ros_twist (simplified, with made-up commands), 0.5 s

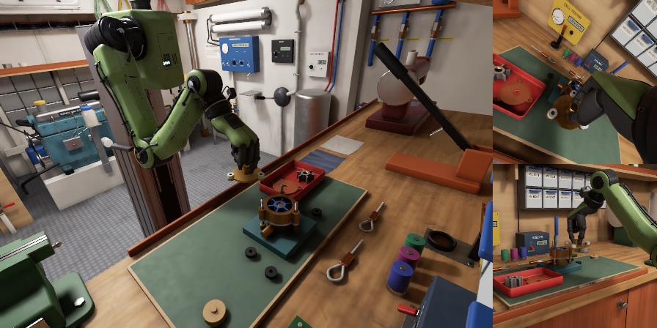R 519 -233 1047, 0 0 -100, 95 -31 0, 7, tips 15 32 124, 17 63 126, 7 45 63, -10 43 56. Camera 772 -700 1347, -41 77 -48, 90 44 -6

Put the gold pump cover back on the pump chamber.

twist: {linear: {x: 0.170, y: -0.073, z: 0.019}, angular: {x: 0.00, y: 0.00, z: -0.13}}
gripper: {position: 0.000}
thumb: {thumb_x: 0.000, thumb_y: 0.000, thumb_z: 0.000}
index: {index_x: 0.000, index_y: 0.000, index_z: 0.000}
middle: {middle_x: 0.000, middle_y: 0.000, middle_z: 0.000}
ring: {ring_x: 0.000, ring_y: 0.000, ring_z: 0.000}
